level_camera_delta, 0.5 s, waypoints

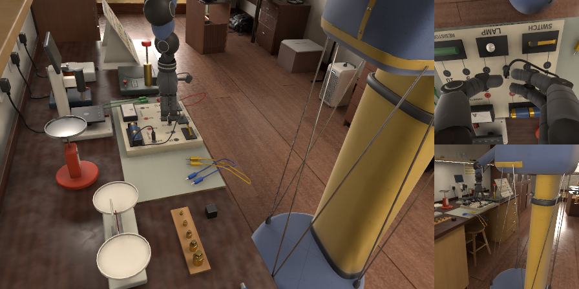R -127 593 963, 0 100 -1, 21 -1 -98, 12, tips 0 -18 158, 15 17 160, -15 16 160. Base. Camera 1431, 5 59 81, 100 -9 0

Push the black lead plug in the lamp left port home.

R499501500500501500488t500507500i500491500m500490500 B500500500
